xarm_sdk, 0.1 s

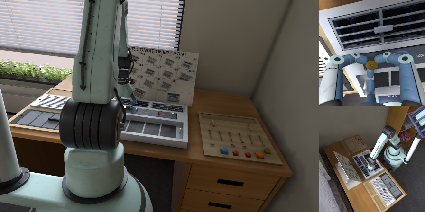R 370 59 40, -1 0 -100, -63 -77 0, 20, tips 0 -19 132, 16 6 132, -17 6 131. Base. Camera -364 -177 562, 84 7 -54, 13 -99 7
arm.set_servo_cartesian([370.2, 58.7, 40.0, 179.8, 0.4, -39.3])
arm.set_gripper_position(121)
arm.move_thumb(0.0, -19.0, 132.0)
arm.move_index(16.4, 5.6, 131.7)
arm.move_middle(-17.1, 5.9, 131.2)
base.move(0.0, 0.0, 0.0)

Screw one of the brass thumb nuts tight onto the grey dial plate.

arm.set_servo_cartesian([369.7, 57.8, 40.8, 179.8, 0.4, -39.7])
arm.set_gripper_position(132)
arm.move_thumb(0.0, -21.0, 132.0)
arm.move_index(17.9, 6.7, 131.8)
arm.move_middle(-18.7, 6.5, 131.3)
base.move(-0.1, 0.0, 0.0)
